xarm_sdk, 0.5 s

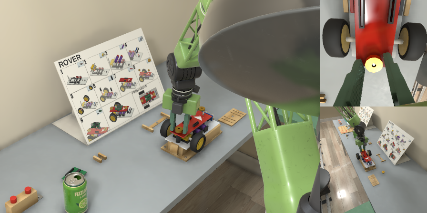R 813 -1 887, 0 0 -100, -65 -76 0, 32. Base. Camera -384 533 1794, 79 -31 -53, -34 -94 4
arm.set_servo_cartesian([813.0, -1.3, 887.2, -179.8, 0.0, -40.3])
arm.set_gripper_position(263)
base.move(0.0, 0.0, 0.0)

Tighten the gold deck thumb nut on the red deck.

arm.set_servo_cartesian([812.9, -1.1, 887.5, -179.8, 0.0, -11.2])
